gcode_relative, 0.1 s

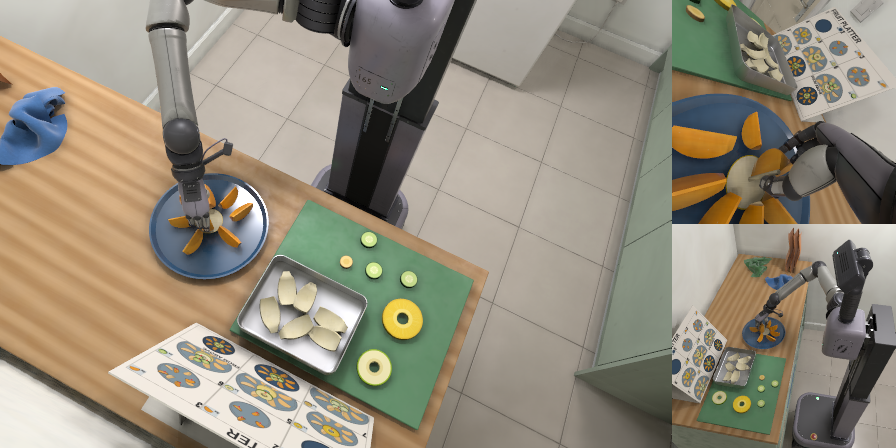R 487 -214 65, 0 0 -100, 81 59 0, 22, tips 12 15 105, 13 63 106, 5 37 63, -8 33 56. Base. Camera 800 160 1016, -42 -11 -90, -44 89 10

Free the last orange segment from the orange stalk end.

G91 G1 X0.0 Y0.0 Z0.0 A0.0 B0.0 C0.0 S17.5
M100 (thumb) 0.5 1.1 -0.9
M100 (index) 0.4 -2.7 -0.9
M100 (middle) 0.0 0.0 -2.1
M100 (ring) 0.8 0.0 -1.0
